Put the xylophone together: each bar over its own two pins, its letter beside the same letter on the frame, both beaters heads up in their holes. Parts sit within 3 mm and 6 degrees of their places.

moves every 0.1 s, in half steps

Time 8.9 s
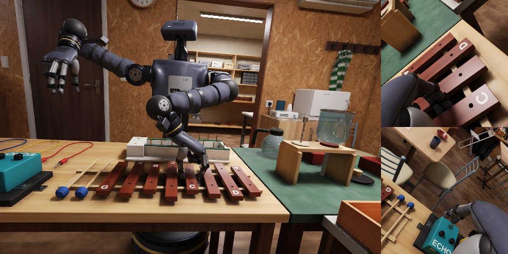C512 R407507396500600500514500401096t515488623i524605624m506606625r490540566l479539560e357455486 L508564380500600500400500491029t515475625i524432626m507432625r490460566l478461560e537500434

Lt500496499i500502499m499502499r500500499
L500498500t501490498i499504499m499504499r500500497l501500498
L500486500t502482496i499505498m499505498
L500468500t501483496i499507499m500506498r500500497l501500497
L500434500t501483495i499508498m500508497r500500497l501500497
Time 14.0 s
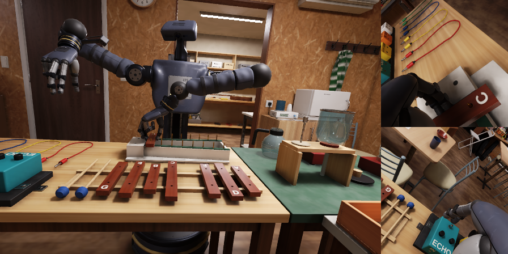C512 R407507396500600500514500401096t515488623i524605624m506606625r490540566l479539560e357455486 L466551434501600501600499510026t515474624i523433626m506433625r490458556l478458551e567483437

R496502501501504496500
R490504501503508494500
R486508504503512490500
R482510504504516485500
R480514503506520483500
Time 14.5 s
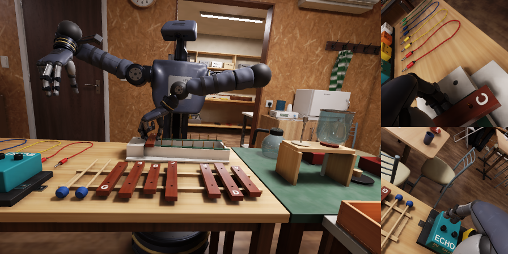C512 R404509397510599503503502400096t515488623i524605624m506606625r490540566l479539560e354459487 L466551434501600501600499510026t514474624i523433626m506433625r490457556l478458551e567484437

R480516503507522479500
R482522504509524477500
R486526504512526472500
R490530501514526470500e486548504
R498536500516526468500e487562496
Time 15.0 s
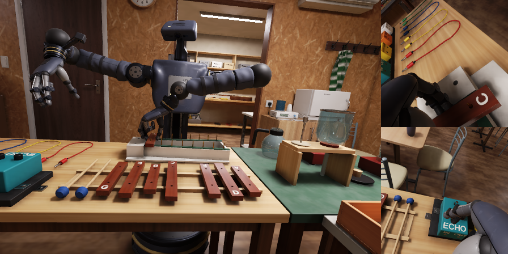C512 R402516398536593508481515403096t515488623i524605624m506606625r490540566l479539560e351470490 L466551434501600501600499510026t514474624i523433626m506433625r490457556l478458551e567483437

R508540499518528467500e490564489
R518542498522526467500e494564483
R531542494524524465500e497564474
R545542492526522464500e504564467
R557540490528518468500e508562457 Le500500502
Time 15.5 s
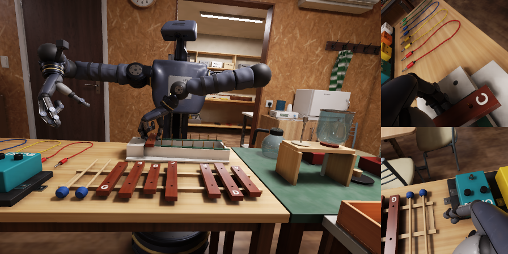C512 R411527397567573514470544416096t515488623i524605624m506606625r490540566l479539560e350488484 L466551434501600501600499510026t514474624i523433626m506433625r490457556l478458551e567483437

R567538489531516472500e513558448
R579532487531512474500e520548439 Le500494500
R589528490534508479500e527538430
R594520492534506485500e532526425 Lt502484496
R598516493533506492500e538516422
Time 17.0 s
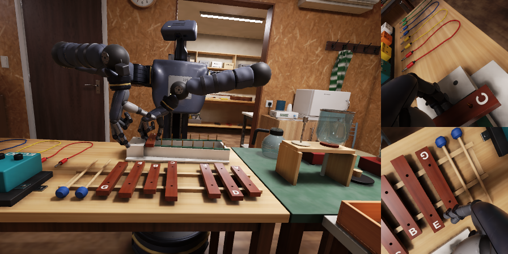C512 R464535393560572534433569471096t515488623i524605624m506606625r490540566l479539560e385478432 L466551434501600501600499510026t515474624i523433626m506433625r490457556l478458551e567482437

R476490483494518547500e552426485
R461486481490520548500e549430491
R453482478486520548500e546436496
R449478479486518546500e542442500
R449474479485518542500e537452503
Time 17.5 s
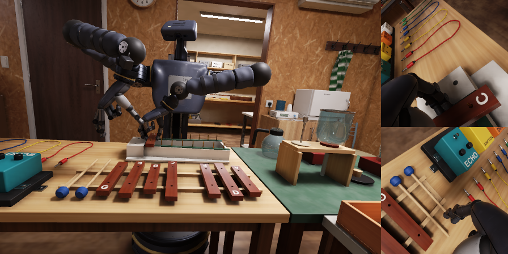C512 R451531387528595516407530481096t515488623i524605624m506606625r490540566l479539560e398459430 L466552434501600501600499510026t515474624i523433626m506433625r490457556l478458551e567482437

R451470480485518536500e533456506
R455470484484516532500e529462506
R462470485486512528500e523470507
R470476488489510522500e519476506
R479480493492508515500
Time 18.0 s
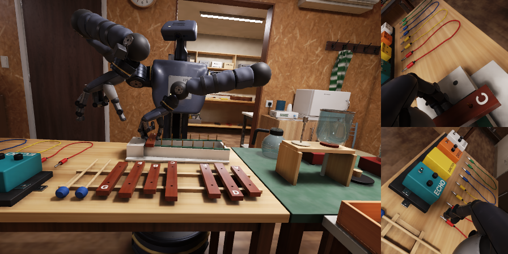C512 R440524382503600501400503492096t515488623i524605624m506606625r490540566l479539560e405450432 L466551434501600501600499510026t515474624i523433626m506433625r490457556l478458551e567483437

R487488496495504511500
hold
hold
R500500502
hold
R504502499t500505501i500491501m500494500 Lt502489498i499506499m500505499
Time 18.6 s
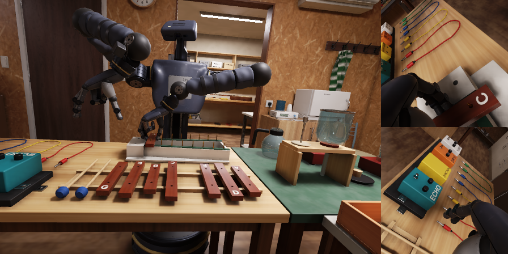C512 R438523382500600500400500493096t515488623i524605624m506606625r490540566l479539560e406449432 L466551434501600501600499510026t515474624i523433626m506433625r490457556l478458551e567483437

R511510494t500512501i500485501m500488500 L500500500t500498500i500501500m500501500
R527528488i500486500m500488500 L500502500t500501500i500499500m500499500
R549562477t500513500i500489500m500488500 Lt500502500i500498500m500498500
R561592474t500513500i500488500m500488500e567552459 L502496500t500503500i500496500m500496500
R549608477t500514500i500487500m500488500e557564462 L502482498t500504500i500496500m500496500
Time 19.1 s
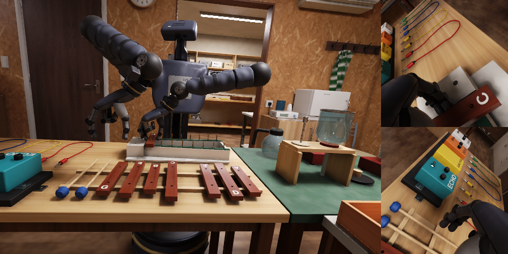C512 R449539377500600501400500493063t515507624i524583625m506587625r490540566l479539560e416456425 L466551434501600501600499510033t515477625i523430626m506429626r490457556l478458551e567482437

R528604486t500513500i500488500m500488500e528574470 L502464500500498500500r500500501l500500501
R512586496t500511500i500495500m500488500e509568479 L504444499500492500500t500502500r500501504l501502503
R502560500t500504500i500496500m500495500e505540489 L515438494500482500500l501503504
R500528500t500502500m500495500e503516496 L539456487500460500500r500502506l501501504
Rt500503500 L560478480500440500500t500499500r500500504l500500502
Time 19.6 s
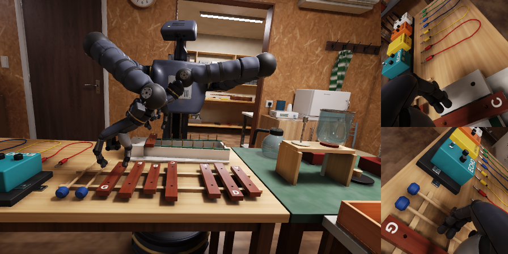C512 R451556376500600500400500493041t515518624i524574625m506575625r490540566l479539560e421470420 L472539432500600501595499532037t515480625i523427626m506427625r490459561l478460555e572473440

Rt500505499i500497499m500496499l500500499 L571490474500428500500r500500504l500500502
Rt499500500i500499500m500499500l500500499 L575494470500422500500r500500502l500500502
Rt500504500i500497500m500497500 L575494470500420500500r500500502
Rt500499501i500501501m500500501l500500501 L575492470500418498500r500500502l500500502
Ri500501500l500500501 L577492470500418498500
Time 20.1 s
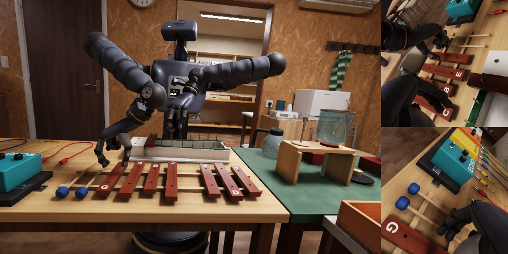C512 R452555376500600500400500493035t515522624i524572626m506571626r490540566l478539560e421470420 L493537424500600501548499587036t515479625i523427626m506427625r490459565l478460558e584471446

Rt500499500 L577492470500418500500r500501501l501500501e511488511
Rm500501500 L577494470500420500500r500501501l501500501e503488508
L577494470502420498500l501501501e501490504
L577494470502418498500e496492501
L577494470502418498500e494492499
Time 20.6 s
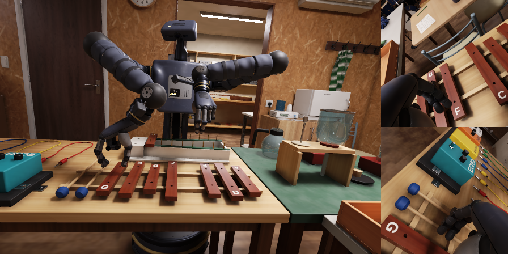C512 R452555376500600500400500493037t515521624i524573625m506573626r490540566l478539560e421470420 L514535415499600500474499597036t515479625i523427626m506427625r490460566l479461560e587469449

L577494472502418498500e496496499
L579494471502418498500e498500498
L577494470502418498500e500502498
L577496470502420498500e490482499
L577496472502420498500e484458504
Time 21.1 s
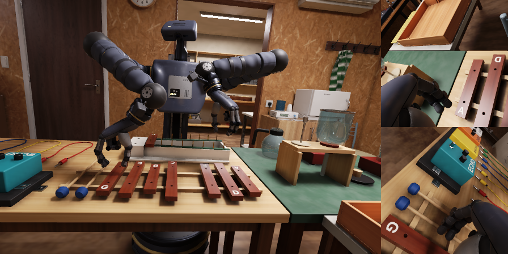C512 R452555376500600500400500493037t515521624i524573625m506573626r490540566l478539560e421470420 L535533407499600500415499552036t515479625i523427626m506427625r490460566l479461560e586467449

L575492472502420498500e482458504
L573492472500422498500e484470502
L565492473500430500500e490488497
L550494479500448500500e496498497
L531498488500468500500e494498497
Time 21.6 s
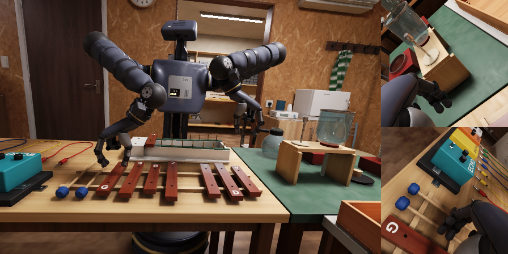C512 R452555376500600500400500493037t515521624i524573625m506573626r490540566l478539560e421470420 L552531400499600500400499493036t515479625i523427626m506427625r490460566l479461560e584461450

L514498496500486498500e494494499
L502498500
hold
hold
R500512500
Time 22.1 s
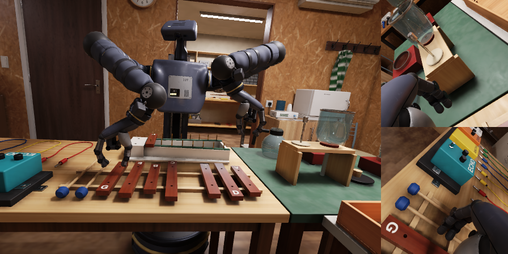C512 R452556376500600500400500493037t515521624i524573625m506573626r490540566l478539560e421470420 L553531400500600500401500489036t515479625i523427626m506427625r490460566l479461560e583460449

R500526500e494526497
R498532500e489536495
R498530500e494528497
R500524500
R500518500
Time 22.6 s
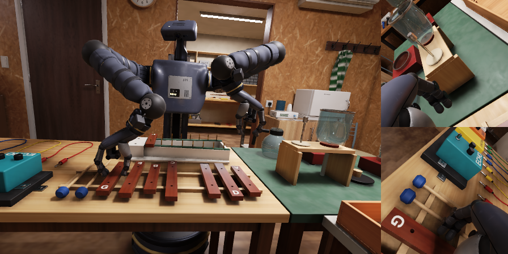C512 R451563376500600500400500493037t515521624i524573625m506573626r490540566l478539560e420477419 L553531400500600500401500489036t515479625i523427626m506427625r490460566l479461560e583460449

R500508500
R500502500
hold
hold
Rt500505500i500496500m500494499
R500502500
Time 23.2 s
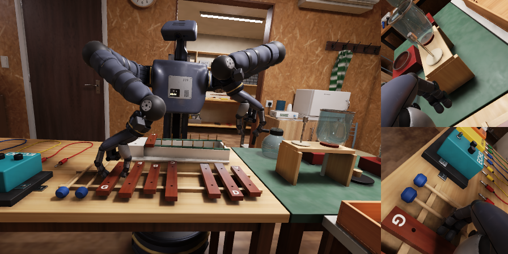C512 R451564376500600500400500493032t515523624i524571625m506570625r490540566l478539560e421478419 L553531400500600500401500489036t515479625i523427626m506427625r490460566l479461560e583460449

Rt500505500i500496500
Rt500499500i500495500m501500500
Rm500501500
R500498500t500501500i499500500m501500500
R500486500t501509498i499499499m500497499r500500499l501500499
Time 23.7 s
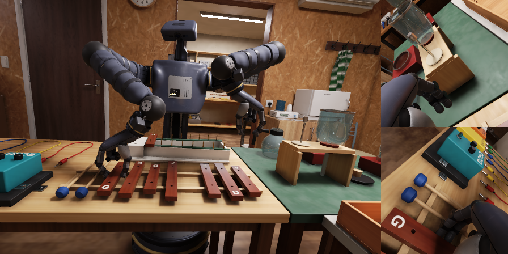C512 R451564375500600500400500493030t515523625i524568625m507569625r490540566l478539560e421478419 L553531400500600500401500489036t515479625i523427626m506427625r490460566l479461560e583460449

R500466500t501516497i499497499m500494499r500500497l501500497
R500432502t501517496i500493499m499492498
R503404506500494500500i500494499r500500497l501500497
R510398515500480500500t501507498i500494499m500495499r500500497l501500497e480434519
R520412526500462500500t499494503i501498501m500499502r500500503l500500503e477432523
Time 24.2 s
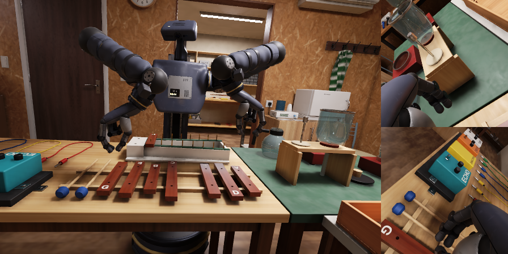C512 R453543378500600500402500482004t516541621i523560624m506560623r490540562l479539556e416467422 L553531400500600500401500489036t515479625i523427626m506427625r490460566l479461560e583460449

R520448528500460500500t499493504m500499502
R510482515500478500500t499495503i500499501m500498501
Rt500501501i500496500m500496500l500500501
R500502498t500504500i500495500m500496500
Rt500504500i500495500m500496500
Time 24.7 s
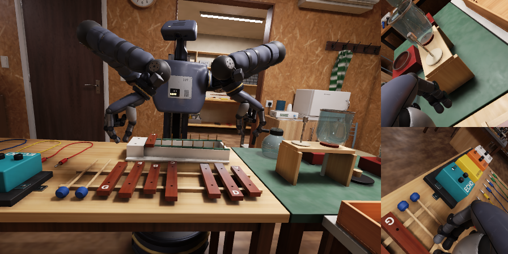C512 R455538380500600500405500468004t515537624i524556625m506556625r490540566l479539560e414461424 L553531400500600500401500489036t515479625i523427626m506427625r490460566l479461560e583460449

Rt500504500i500495500m500496500
Rt500498500i500500501m500503500
Rt500487500i500513500m500513500
Rt500482500i501521500m500518500
Ri500516499m500514500
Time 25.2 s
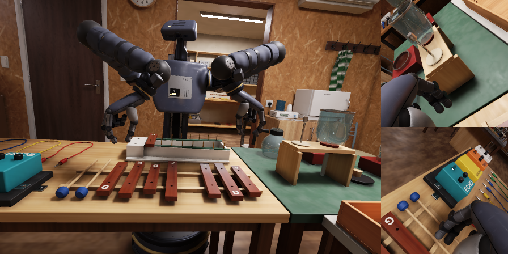C512 R455538380500600500405500468027t515526624i524568626m506568625r490540566l479539560e414461424 L553531400500600500401500489036t515479625i523427626m506427625r490460566l479461560e583460449

hold
hold
hold
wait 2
R498500498500502500500
R495500495500508500500
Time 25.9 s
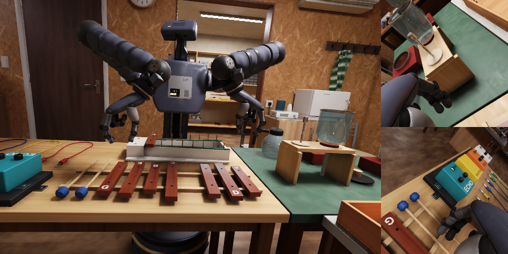C512 R455538380500600500405500469036t515521624i524572625m506572625r490540566l479539560e414461424 L553531400500600500401500489036t515479625i523427626m506427625r490460566l479461560e583460449

R490508489500518500500
R487520481500526500500
R487546480500526500500
R490570485500522500500
R493570493500514500500
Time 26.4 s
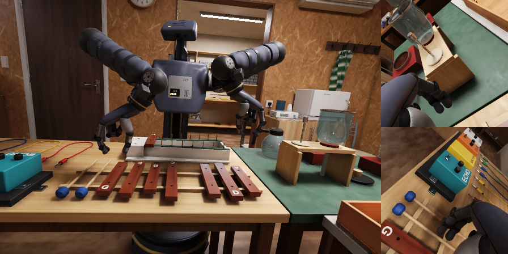C512 R452548376500600500401500489036t515521624i524572625m506572625r490540566l479539560e417469421 L553531400500600500401500489036t515479625i523427626m506427625r490460566l479461560e583460449

R496554497e511526492
R500530500
R500510502
R500500500
hold
R500500500
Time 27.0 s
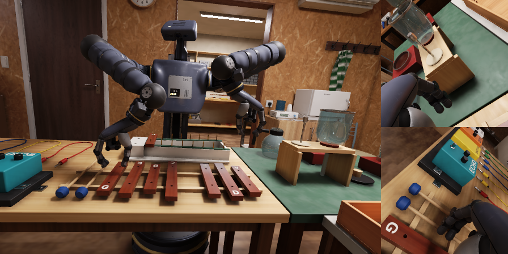C512 R451556376500600500400500491036t515521624i524572625m506572625r490540566l479539560e419473420 L553531400500600500401500489036t515479625i523427626m506427625r490460566l479461560e583460449

R500508500
R500520500
R500530500
R500532500
R500524500
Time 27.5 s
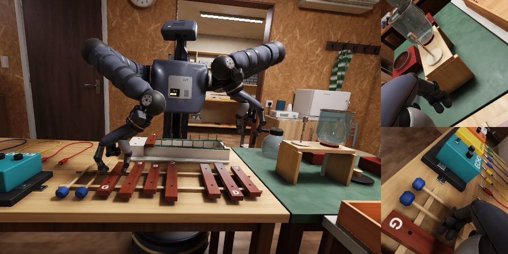C512 R451560376500600500400500491036t515521624i524572625m506572625r490540566l479539560e419476419 L553531400500600500401500489036t515479625i523427626m506427625r490460566l479461560e583460449

R500518500
R500510500
hold
hold
R500500500t500503500i500498500m500498500
R500502500t500505500i500496500m500496500
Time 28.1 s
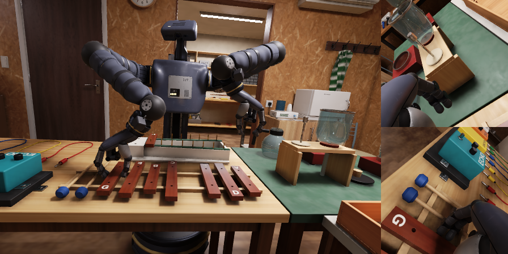C512 R451564375500600500400500491034t515522624i524571625m506571625r490540566l479539560e420478419 L553531400500600500401500489036t515479625i523427626m506427625r490460566l479461560e583460449

Rt500505500m500496500
Rt500504500i500496500m500496500
Rt500499500i500496500m500495500
R500496500t500503500i499499500m500499500
R500486500t500509498i499497499m500497499r500500498l500500498
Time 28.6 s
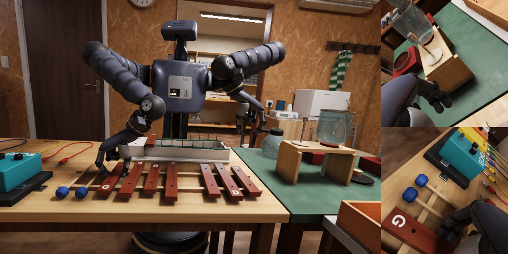C512 R451564375500600500400500491029t515524625i524568625m506568626r490540566l479539560e420478419 L553531400500600500401500489036t515479625i523427626m506427625r490460566l479461560e583460449

R500468500t501517496i499496499m500496498r500500497l501500497
R500432502t501516495i499494498m500494497
R503404506500496500500t501516496i499492498m500492497r500500497l501501497e488440514
R510398515500480500500r500500497e484432518
R520410526502462502500l500500498e475436524
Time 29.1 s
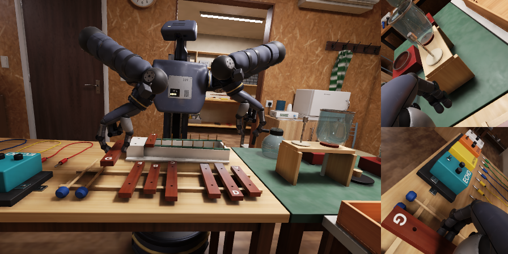C512 R453543378500600500402500480026t515527624i523568625m506568625r490540561l479540555e416466422 L553531400500600500401500489036t515479625i523427626m506427625r490460566l479461560e583460449

R527442539502444502500r500500497l500500498e473450522
R535476550500428500500e470464520
R539494553500422500500r500501497l500501498e468474518 L495502495
R540498555500420500500e470482516 L486506488
R540500555500420500500e468484516 L468514472
